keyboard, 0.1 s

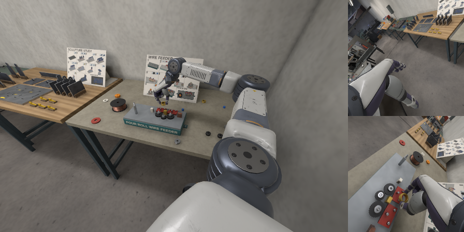R -63 397 603, 13 99 -3, -96 13 26, 13, tips 15 27 124, 15 64 125, 6 44 64, -10 41 57, -21 40 52. L -591 -66 -114, 0 100 0, 81 0 -58, 96, tips 15 12 123, 21 -106 124, 4 -106 125, -13 -107 122, -28 -104 102. Base. Head -55 40. Camera 508, 0 64 77, 100 0 0

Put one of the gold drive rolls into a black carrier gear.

R> a6 f2 s9 x13 middle 0 1 0
